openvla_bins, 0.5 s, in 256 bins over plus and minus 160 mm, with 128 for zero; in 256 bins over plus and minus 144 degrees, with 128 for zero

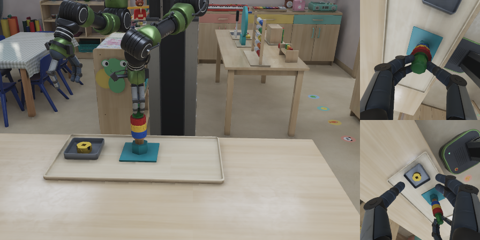R -397 -136 1285, 0 91 42, 52 -36 77, 63, tips 0 -41 146, 12 39 147, -12 39 146. L -144 -42 1255, 1 94 34, -21 -33 92, 20, tips 0 19 144, 12 -19 146, -12 -18 146. Base. Camera 671, 1 -91 -42

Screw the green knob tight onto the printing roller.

128 128 128 128 128 128 127 128 128 128 128 128 128 128 128 128 128 129 127 128 180 152 11 128 128 128 128 128 128 128 128 128 128 128 128
